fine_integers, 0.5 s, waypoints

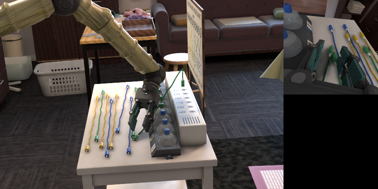R 784 -341 846, -53 -61 -58, -76 65 0, 43. Base. Camera 303 -1841 1515, 30 90 -33, 94 -33 -6
78374,-34123,84642,9291,-20333,4773,4305,0,0,0

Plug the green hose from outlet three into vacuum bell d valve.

76938,-35427,83107,9315,-20407,4789,2075,1,0,0
